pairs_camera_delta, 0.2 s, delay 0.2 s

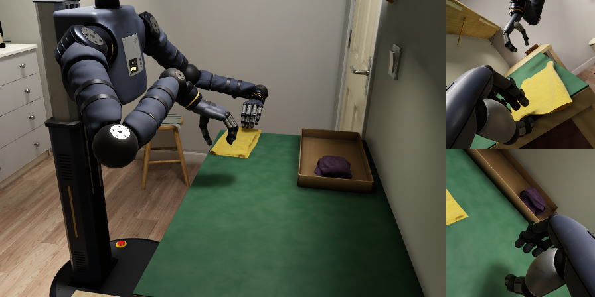R -11 -28 1208, 13 91 40, 98 -17 6, 42, tips 14 19 124, 21 75 126, 4 75 125, -13 76 122, -28 78 109. L 87 -87 1592, -18 94 -29, 18 32 93, 17, tips 15 -31 124, 21 -62 125, 4 -64 125, -13 -61 122, -28 -63 109. Base. Camera 1360, 1 -92 -39

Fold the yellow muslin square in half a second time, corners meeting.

R: position x=+0 y=+0 z=+0 grip=+1 thumb thumb_x=+0 thumb_y=+0 thumb_z=+0 index index_x=+0 index_y=+0 index_z=+0 middle middle_x=+0 middle_y=+0 middle_z=+0 ring ring_x=+0 ring_y=+0 ring_z=+0 little little_x=+0 little_y=+0 little_z=+0 | L: position x=+1 y=+1 z=+3 grip=-12 thumb thumb_x=+0 thumb_y=-6 thumb_z=+0 index index_x=+0 index_y=+6 index_z=+0 middle middle_x=+0 middle_y=+7 middle_z=+0 ring ring_x=+0 ring_y=+8 ring_z=+0 little little_x=+0 little_y=+8 little_z=+0 | base forward=+0 left=+0 turn_left=+0.0
